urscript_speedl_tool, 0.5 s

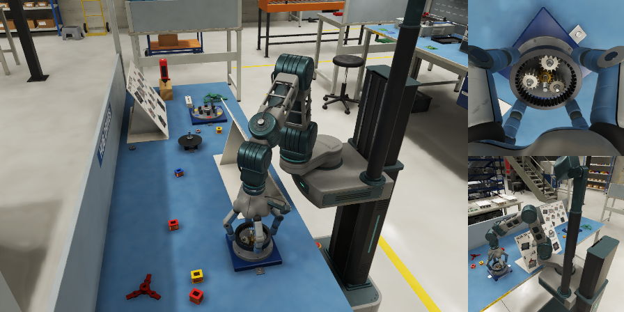R 52 724 744, 0 100 0, -98 0 -17, 100, tips 0 -60 157, 59 0 158, 0 59 158, -60 0 158. Base. Camera 1656, 0 53 85, 100 0 0

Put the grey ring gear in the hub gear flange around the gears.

speedl(in_tool([0.000, 0.000, 0.034, 0.00, 0.00, 0.00]), a=5)
rq_move(120)
set_thumb([0.000, 0.000, 0.000])
set_index([0.000, 0.002, 0.000])
set_middle([0.000, 0.000, 0.000])
set_ring([0.000, 0.002, 0.000])
set_base([0.000, 0.000, 0.000])
